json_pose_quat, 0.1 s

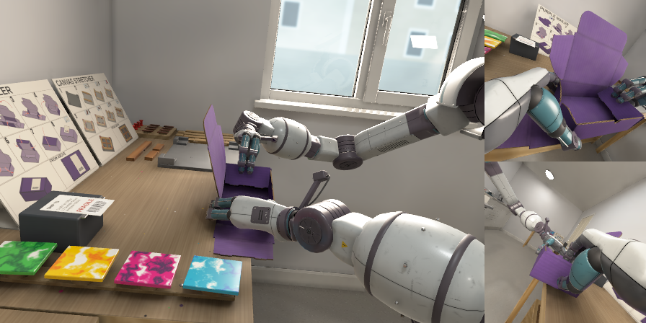R 758 -103 914, 5 67 -74, 4 74 67, 31, tips 22 30 153, 30 81 154, 6 83 154. L 756 97 868, 6 -85 -52, -100 -2 -8, 119, tips 22 15 150, 31 -139 146, 7 -135 152. Base. Camera 798 866 1227, -2 -96 -28, -99 -1 10
{"right": {"position": [0.758, -0.103, 0.914], "rotation": [0.017, 0.030, 0.932, 0.360], "gripper": 0.031, "thumb": [0.022, 0.030, 0.153], "index": [0.030, 0.081, 0.154], "middle": [0.006, 0.083, 0.154]}, "left": {"position": [0.756, 0.097, 0.868], "rotation": [0.317, 0.609, -0.625, 0.372], "gripper": 0.119, "thumb": [0.022, 0.015, 0.150], "index": [0.031, -0.139, 0.146], "middle": [0.007, -0.135, 0.152]}, "base": [0.000, 0.000, 0.000]}

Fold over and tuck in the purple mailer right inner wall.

{"right": {"position": [0.759, -0.103, 0.914], "gripper": 0.016, "thumb": [0.022, 0.037, 0.152], "index": [0.030, 0.080, 0.153], "middle": [0.006, 0.082, 0.154]}, "left": {"position": [0.756, 0.096, 0.864], "rotation": [0.317, 0.609, -0.626, 0.370], "gripper": 0.117, "thumb": [0.016, 0.001, 0.153], "index": [0.031, -0.135, 0.148], "middle": [0.005, -0.124, 0.154]}}
